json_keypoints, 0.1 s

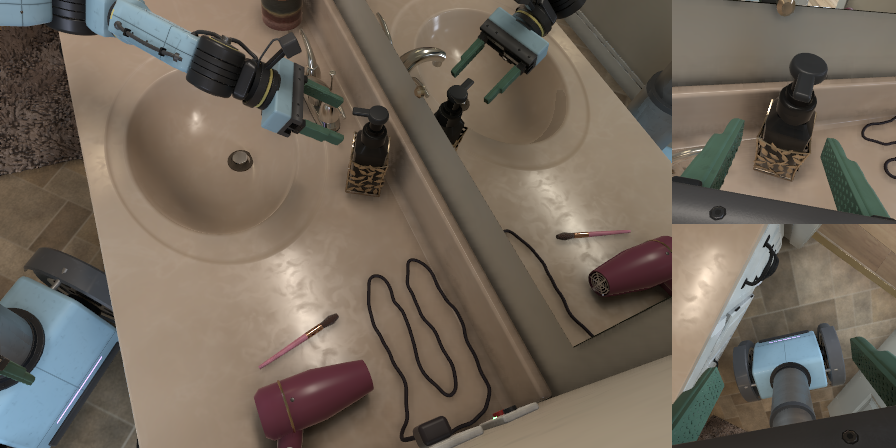R 427 -68 210, 0 0 -100, 0 -100 0, 110. L 582 529 168, 78 36 -50, 40 -91 -3, 67. Camera 760 14 813, -13 46 -88, 91 40 7
{"right": {"points": [427.2, -68.2, 330.1, 427.3, -3.2, 210.1, 427.2, -133.2, 210.1]}, "left": {"points": [488.1, 485.7, 228.0, 599.9, 489.0, 166.4, 564.5, 569.0, 168.6]}}

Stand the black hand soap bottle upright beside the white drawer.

{"right": {"points": [427.5, -68.1, 330.0, 427.5, -3.1, 210.0, 427.4, -133.1, 210.0]}, "left": {"points": [518.0, 492.3, 221.7, 628.3, 498.3, 159.8, 595.8, 571.8, 161.3]}}
